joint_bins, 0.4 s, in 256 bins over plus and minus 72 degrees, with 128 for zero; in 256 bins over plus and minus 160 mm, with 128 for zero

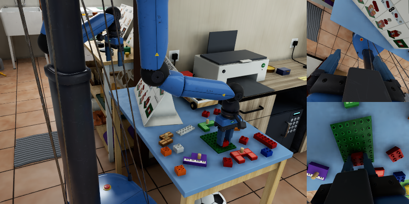R joints 31 -5 84 0 -80 -105, 348 -378 30, 0 1 -100, 96 -28 0, 30. L joints 2 -33 145 0 -112 -2, 223 222 247, 0 0 -100, 0 -100 0, 94. Torso joints 787. Base. Camera -453 -792 631, 61 65 -45, 74 -67 3

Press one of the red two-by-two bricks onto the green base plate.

128 129 124 128 131 128 0 127 128 128 128 128 129 255 128 128 128 128
